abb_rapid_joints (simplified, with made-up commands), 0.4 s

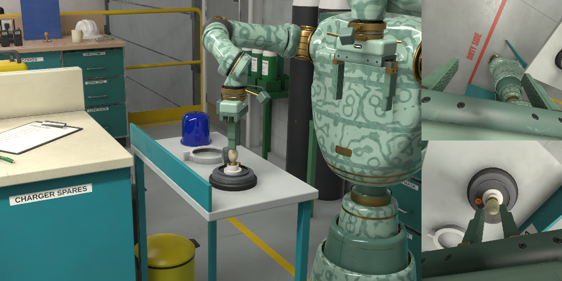R joints 108 22 -105 91 -108 95 -86, 503 -81 991, 0 0 -100, 83 56 0, 28. L joints 134 49 -109 87 157 -125 81, 499 310 1182, 0 0 -100, 0 -100 0, 110. Torso joints 321. Base. Camera 1392 985 1435, -58 -76 -30, -80 61 0
T_ROB_R: MoveAbsJ [108.4,21.7,-104.8,90.7,-108.3,94.8,-86.2], v10, fine, tool0;
T_ROB_R: g_MoveTo 28.0;
T_ROB_L: MoveAbsJ [134.0,48.5,-108.7,87.0,156.7,-124.9,80.6], v10, fine, tool0;
T_ROB_L: g_MoveTo 110.0;
Set_torso [320.7];
Set_base [0.0,0.0,0.0];

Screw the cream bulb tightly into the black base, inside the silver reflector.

T_ROB_R: MoveAbsJ [106.3,21.2,-105.5,89.4,-109.2,92.9,-85.7], v50, fine, tool0;
Set_base [0.0,0.1,0.0];
